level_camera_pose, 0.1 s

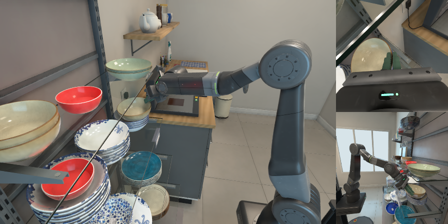R -88 391 785, -56 69 46, 74 17 65, 5. Camera 519, 1 50 87, 100 -2 0
R478598446444569546574517565005

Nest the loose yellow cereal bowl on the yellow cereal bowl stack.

R478597446442569544574521564000
